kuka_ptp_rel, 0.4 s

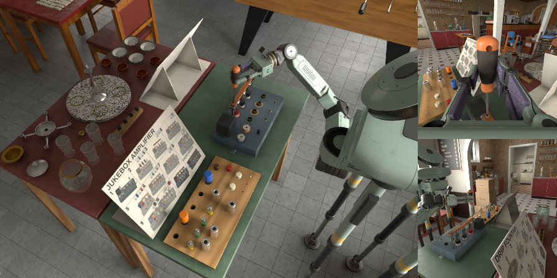R joints 87 68 -52 106 134 -67 139, 678 -142 292, 53 84 -10, 85 -53 1, 32. Torso joints 618. Base. Camera 303 780 1189, 29 -53 -79, -89 -46 -2

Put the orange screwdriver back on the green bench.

PTP_REL {A1 -1.46, A2 1.06, A3 1.57, A4 -1.73, A5 1.62, A6 -1.56, A7 -0.62}
GRIP(19.0)
